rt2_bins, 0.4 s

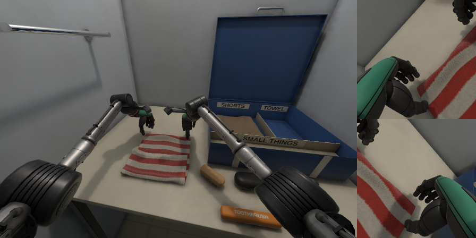R 744 -38 59, 0 1 -100, 100 10 1, 52, tips 15 13 124, 21 81 126, 4 80 125, -13 81 121, -28 82 109. L 774 159 57, 0 -1 -100, -92 40 0, 52, tips 15 -13 124, 21 -80 125, 4 -80 125, -12 -81 121, -27 -82 109. Base. Head 0 15. Camera 213 0 444, 86 0 -50, 0 -100 0

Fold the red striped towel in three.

0 128 130 116 128 128 128 116 128 128 128 128 128 128 128 128 128 128 128 128 128 128 128 128 129 116 128 128 128 117 128 128 128 128 128 128 128 128 128 128 128 128 128 128 128 128 128 128 128 128
